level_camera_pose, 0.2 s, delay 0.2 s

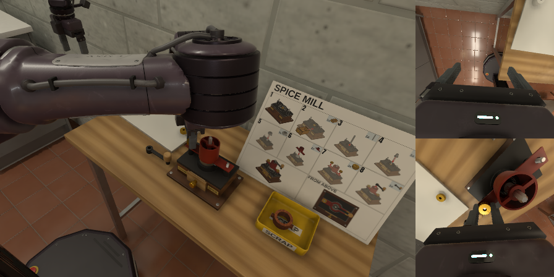R -16 509 521, 0 100 0, 26 0 -97, 26. L -451 411 851, 0 100 0, 80 0 -60, 110. Base. Camera 625, 5 69 72, 100 -7 0
R496627380500600500526500403026 L387603463500600500580500440110 B500500500

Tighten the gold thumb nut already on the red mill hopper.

R496627380500600500436500423016
